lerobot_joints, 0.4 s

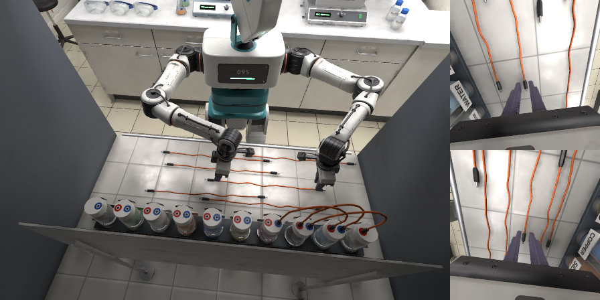R joints 97 17 -96 83 94 -97 -20, 491 -97 55, -1 -17 -98, 100 -8 0, 21. L joints 102 44 -104 86 91 -91 -54, 524 309 54, 1 17 -98, -100 9 0, 21. Torso joints 360. Base. Camera 930 -70 907, -55 0 -83, -1 100 1
{"right_j1.pos": 97.2, "right_j2.pos": 17.4, "right_j3.pos": -95.7, "right_j4.pos": 82.9, "right_j5.pos": 93.7, "right_j6.pos": -96.8, "right_j7.pos": -20.3, "right_grip.pos": 17, "left_j1.pos": 102.2, "left_j2.pos": 44.4, "left_j3.pos": -103.7, "left_j4.pos": 86.4, "left_j5.pos": 91.0, "left_j6.pos": -91.5, "left_j7.pos": -54.2, "left_grip.pos": 17, "t1.pos": 360.3, "forward.pos": 0.0, "left.pos": 0.0, "turn_left.pos": 0.0}

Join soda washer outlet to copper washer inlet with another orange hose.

{"right_j1.pos": 96.6, "right_j2.pos": 18.1, "right_j3.pos": -96.0, "right_j4.pos": 83.5, "right_j5.pos": 93.2, "right_j6.pos": -96.3, "right_j7.pos": -20.4, "right_grip.pos": 17, "left_j1.pos": 101.5, "left_j2.pos": 44.7, "left_j3.pos": -103.8, "left_j4.pos": 86.3, "left_j5.pos": 90.6, "left_j6.pos": -90.8, "left_j7.pos": -54.4, "left_grip.pos": 17, "t1.pos": 360.3, "forward.pos": 0.0, "left.pos": 0.0, "turn_left.pos": 0.0}
